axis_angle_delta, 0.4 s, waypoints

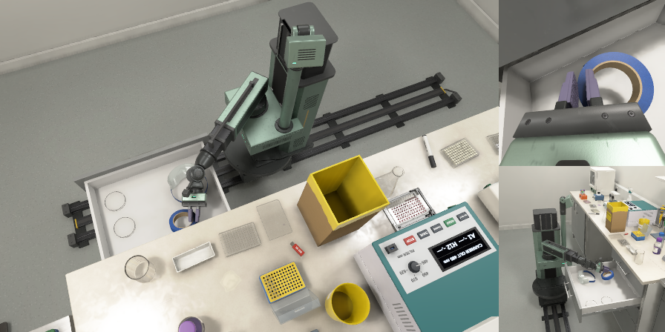R 505 468 95, 38 89 -25, 92 -39 0, 16. Base. Camera 471 908 1418, -18 -39 -90, -92 39 2

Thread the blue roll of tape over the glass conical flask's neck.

position: 0.1 -0.2 0.6; rotation: 0.89 -0.45 0.01 1.6; gripper: 0.0
base: 0.0 0.0 0.0
